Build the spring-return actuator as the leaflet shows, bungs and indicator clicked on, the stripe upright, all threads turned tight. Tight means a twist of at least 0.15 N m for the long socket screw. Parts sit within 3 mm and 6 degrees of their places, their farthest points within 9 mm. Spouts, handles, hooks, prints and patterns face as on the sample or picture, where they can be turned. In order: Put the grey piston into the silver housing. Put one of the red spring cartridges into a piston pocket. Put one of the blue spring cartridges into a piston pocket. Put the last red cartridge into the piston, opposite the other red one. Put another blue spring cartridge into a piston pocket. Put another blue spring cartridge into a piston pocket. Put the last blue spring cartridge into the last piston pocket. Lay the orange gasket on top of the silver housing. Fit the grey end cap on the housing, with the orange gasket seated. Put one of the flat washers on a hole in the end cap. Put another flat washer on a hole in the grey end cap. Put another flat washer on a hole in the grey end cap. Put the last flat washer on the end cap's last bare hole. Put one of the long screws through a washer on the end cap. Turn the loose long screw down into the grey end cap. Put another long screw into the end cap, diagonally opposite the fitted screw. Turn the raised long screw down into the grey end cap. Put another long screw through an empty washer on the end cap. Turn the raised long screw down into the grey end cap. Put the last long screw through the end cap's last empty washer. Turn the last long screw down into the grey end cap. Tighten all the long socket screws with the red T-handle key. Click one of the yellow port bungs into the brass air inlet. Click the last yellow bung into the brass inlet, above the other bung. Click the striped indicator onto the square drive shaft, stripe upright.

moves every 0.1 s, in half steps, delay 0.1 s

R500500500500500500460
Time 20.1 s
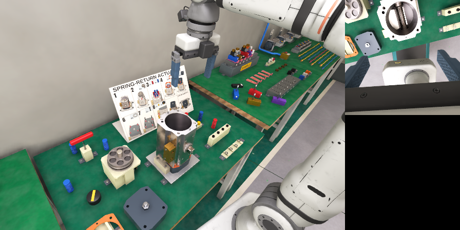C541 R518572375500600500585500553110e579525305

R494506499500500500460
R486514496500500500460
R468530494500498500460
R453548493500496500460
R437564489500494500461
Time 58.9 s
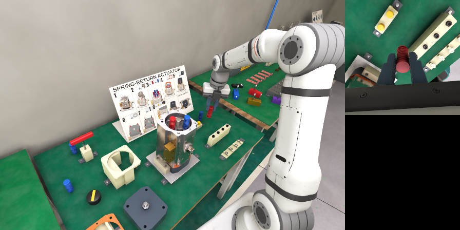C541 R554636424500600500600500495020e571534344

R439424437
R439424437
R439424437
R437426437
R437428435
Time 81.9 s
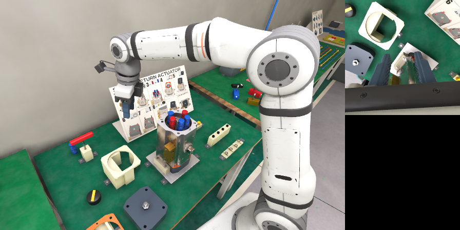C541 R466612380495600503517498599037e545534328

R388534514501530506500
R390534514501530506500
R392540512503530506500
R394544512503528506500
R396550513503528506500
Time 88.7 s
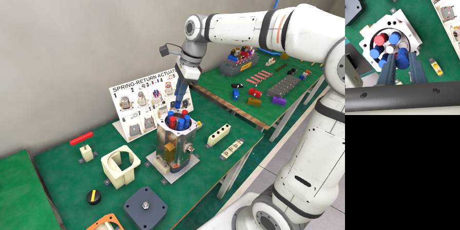C541 R511599390483599496479500598020e572526316

hold
R500502500
R500514500
R500530500
R500550502
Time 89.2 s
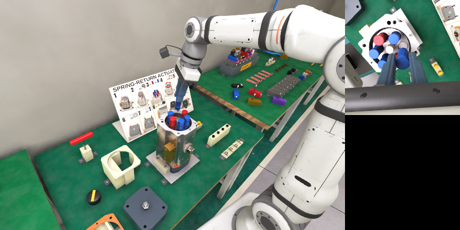C541 R511601390483599496479500598020e572526316

R500560500
R500554500
R500540500
R500528500
R500522500
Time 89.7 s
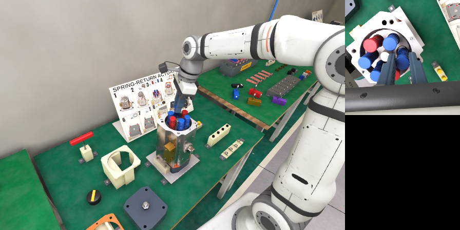C541 R511613390483599496479500598020e570527319

R502516500
hold
hold
R500500500
hold
R500500500500500500500
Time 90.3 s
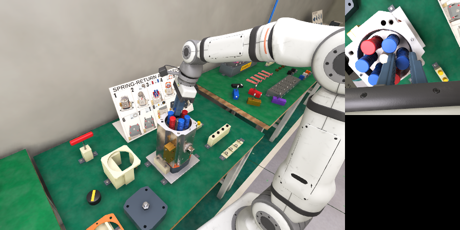C541 R511616390483598496479500598020e570527319

hold
R500500500500500500510
R500500500500500500507
hold
hold
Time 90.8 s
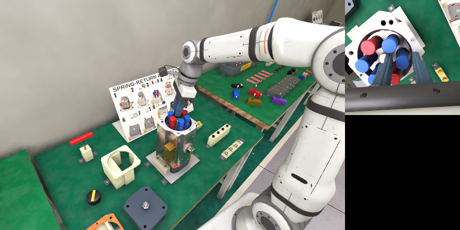C541 R511616390483598496479500598028e570527319

R500494500
R502480502
R498462498500498500500
R491444489500496500500
R477444471500494498503
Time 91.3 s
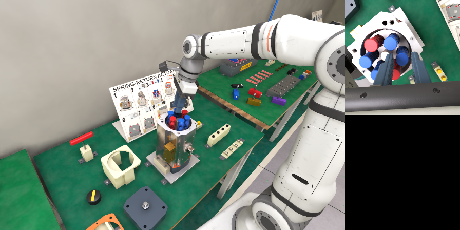C541 R511611390483598496478500598027e570526318

R460466447500492496500
R443500429500488496500
R435528418500486496500
R435544418500486496500
R436556420499486494500
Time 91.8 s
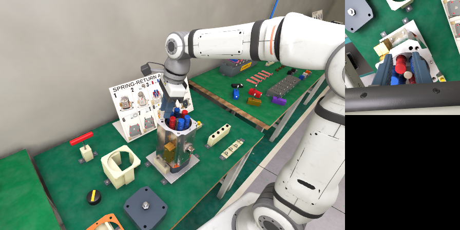C541 R498608374487599496470500595030e571526314

R438560423499486494500
R440564425498484496500
R440566425500484496500
R442570427501484494500
R442570427501484494500
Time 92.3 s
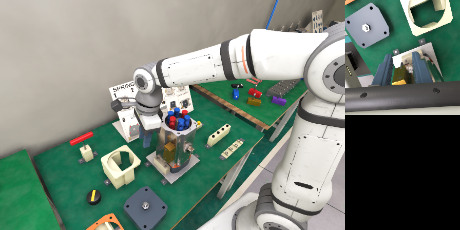C541 R483624355493600494458502591030e562527316

R444570427498484496500
R443570429498484496500
R443572431498484496500
R443572431500484496500
R443572429500484496500
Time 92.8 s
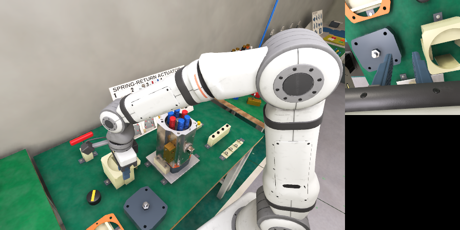C541 R468642337499600494445505584030e545532317

R443574429500486496500
R445574432498488496500
R449572436498488496500
R454562443500490496500
R461552453500492498500
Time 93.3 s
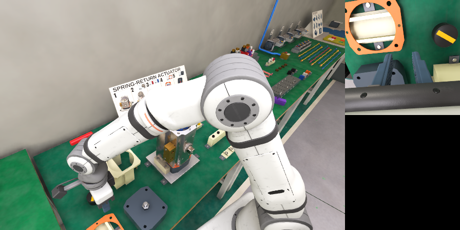C541 R454661320504600494436507576030e524542313

R474536467500494500500
R484522480
hold
hold
hold
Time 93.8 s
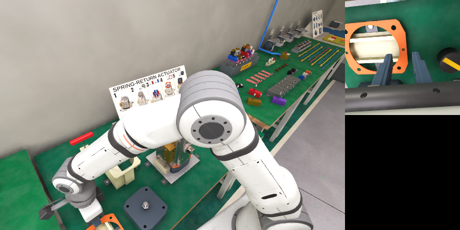C541 R449668313505600495433507574030e516548310

hold
R500510500
R500522500
R500536498500498500500
R500542498
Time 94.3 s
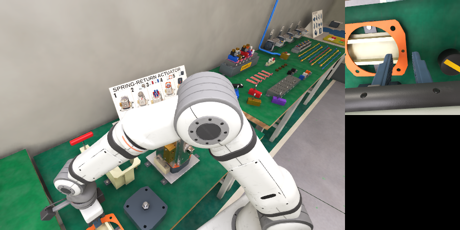C541 R449671314505600494433507574030e515549310

R502538498
R500526500
R500512500
hold
hold
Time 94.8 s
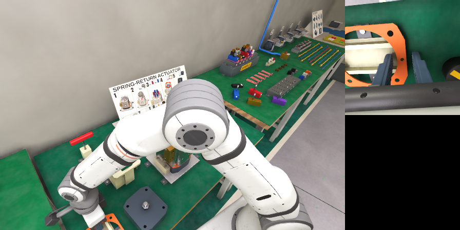C541 R449678313505600494433507574030e511553311

R500500500500500500478
hold
hold
hold
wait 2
R500492500
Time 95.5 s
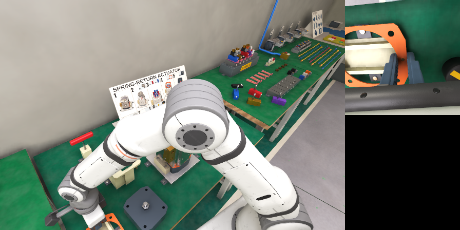C541 R449678313505600494433507574014e511553311

R500478500
R502454502
R505430507
R512410515
R519400526
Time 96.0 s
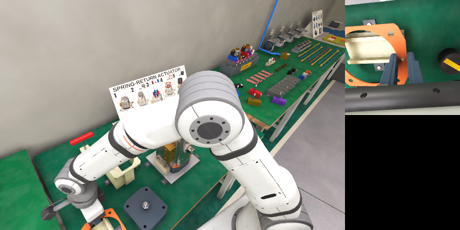C541 R450667314505600494433507574014e515548311

R526398537
R531404546
R536410554
R541416561
R545420565
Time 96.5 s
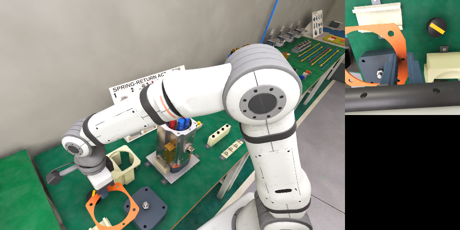C541 R456645324504600494433507574014e532538313

R547424570
R548428572
R550432574
R552436576
R554440578
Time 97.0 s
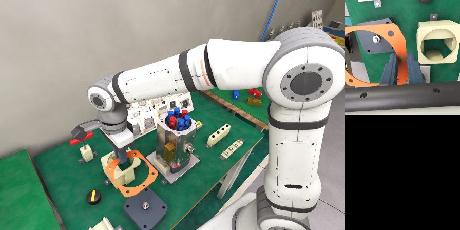C541 R470624343505600494433507574014e547531316

R553442580
R553444580
R555446583
R555448583
R557452585
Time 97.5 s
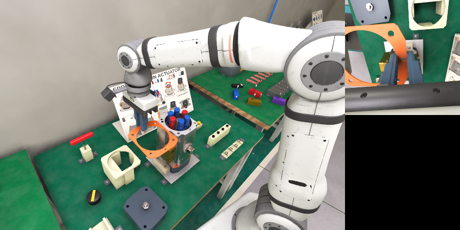C541 R484609364505600494433507574014e557529319

R557456585
R559464587
R560476589
R553498582
R541526565
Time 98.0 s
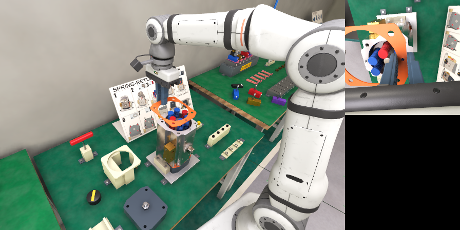C541 R499600386505600494433507574014e561529323

R526540539
R514538518500500500500
R506524505
R500512500
hold
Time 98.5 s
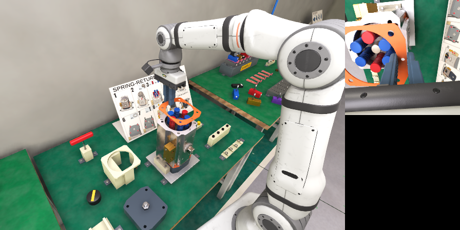C541 R504608393505600494433508574014e560530327

hold
hold
R500514500
R500530500
R502544500
R502544500
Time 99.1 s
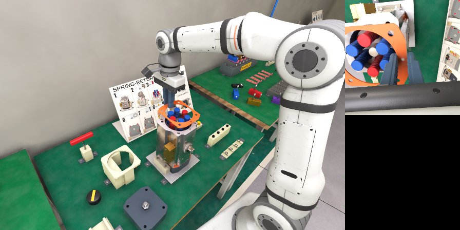C541 R504612393505600494433508574014e559530328

R500536500
R500524500
R500518500
R500514498
R500512498
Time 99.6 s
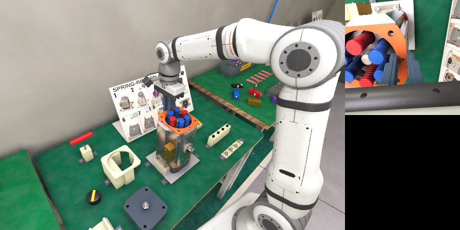C541 R504619393504600495433507574014e558531330

hold
hold
R500506498
R500502498498502500510
R500500498500502500504
R500498500500500500500
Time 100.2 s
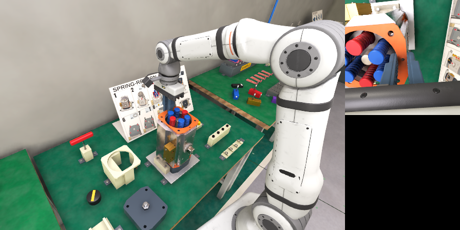C541 R504619393505600494433507574014e558531330

R500486500
R500470502
R498448502
R496434502
R493428489500504500500
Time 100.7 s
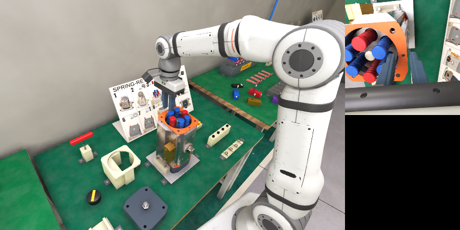C541 R504614394505600494433507574018e559530329

R489434473502508500524
R484464442502510500500
R479500417502512502500
R478532405500514502500
R480550405502514502500
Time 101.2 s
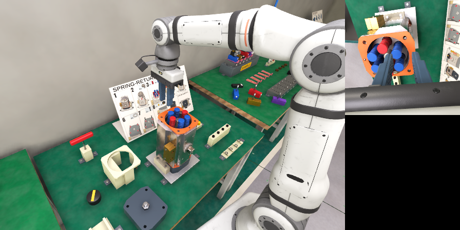C541 R500602383504600495438506578034e563528321

R482560407502514500500
R482564409502516500500
R482568411502518502500
R483570414502516502500
R485570414502516502500
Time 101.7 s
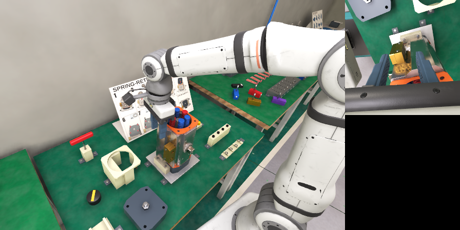C541 R495617360502600497450504586042e566526313

R483572416502516502500
R483576420502516502500
R485578422502516502500
R486582424500514502500
R488584430500514500500
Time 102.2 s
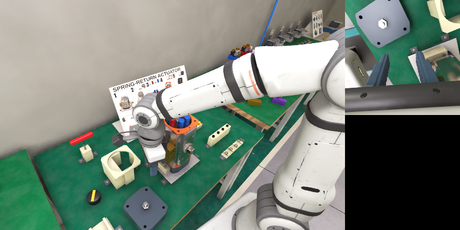C541 R491636339500600499462501593042e563527311

R488578444500512500500
R492570461502508502500
R496552477500506502500
R499536490
R498516498
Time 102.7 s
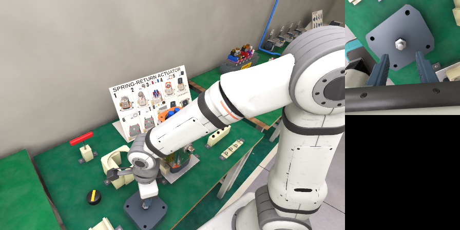C541 R488655326500600500471500596042e551529311

hold
hold
R500500500
hold
R500508500
R498522500
